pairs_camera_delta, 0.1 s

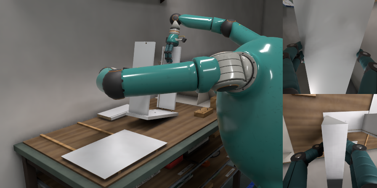R 167 -193 1471, -13 99 2, -58 -6 -81, 5, tips 0 -13 144, 12 10 146, -12 10 146. L -1 -80 1268, 61 -1 79, -79 -13 60, 110, tips 0 65 146, 12 -62 147, -12 -62 147. Base. Camera 480, -3 -97 -24

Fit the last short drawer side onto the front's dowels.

R: position x=+0 y=+8 z=+1 rotation rx=-0.1 ry=+0.0 rz=-0.2 grip=-5 thumb thumb_x=+0 thumb_y=+23 thumb_z=-12 index index_x=+0 index_y=-24 index_z=-13 middle middle_x=+0 middle_y=-24 middle_z=-13 | L: position x=+0 y=-2 z=+0 rotation rx=+0.1 ry=+0.1 rz=+0.1 grip=-15 thumb thumb_x=+0 thumb_y=-39 thumb_z=+0 index index_x=+0 index_y=+34 index_z=+1 middle middle_x=+0 middle_y=+34 middle_z=+1 | base forward=+0 left=+0 turn_left=+0.0
